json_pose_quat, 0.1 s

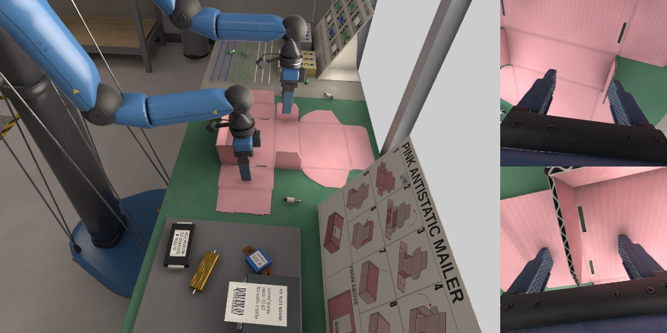R 515 -119 16, 11 0 -99, -1 100 0, 94. L 621 79 93, 1 -21 -98, -2 98 -21, 75. Base. Camera 569 -814 731, -5 69 -72, 100 8 1
{"right": {"position": [0.515, -0.119, 0.016], "rotation": [0.056, -0.006, 0.998, 0.001], "gripper": 0.094}, "left": {"position": [0.621, 0.079, 0.093], "rotation": [0.002, -0.010, 0.994, -0.107], "gripper": 0.075}, "base": [0.000, 0.000, 0.000]}

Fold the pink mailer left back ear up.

{"right": {"position": [0.515, -0.120, 0.003], "rotation": [0.048, -0.009, 0.999, 0.000]}, "left": {"position": [0.623, 0.044, 0.058], "rotation": [-0.003, -0.007, 0.994, -0.112], "gripper": 0.076}, "base": [0.000, 0.000, -0.001]}
